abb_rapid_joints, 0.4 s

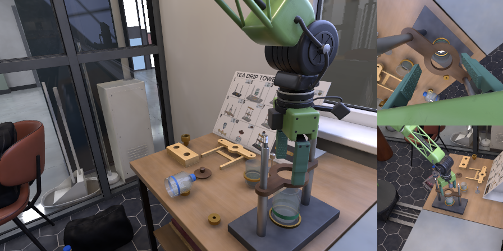R joints 12 58 74 0 47 -156, 1025 -199 162, 1 0 -100, -59 -81 -1, 90. Torso joints 736. Base. Camera 625 -454 445, 49 79 -37, 83 -55 -8
MoveAbsJ [11.7,58.3,74.0,0.4,47.2,-156.1], vmax, fine, tool0;
g_MoveTo 90.5;
Set_torso [736.1];
Set_base [0.0,0.0,0.0];

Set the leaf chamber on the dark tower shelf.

MoveAbsJ [7.1,55.9,78.4,-8.0,36.9,-145.2], vmax, fine, tool0;
g_MoveTo 72.5;
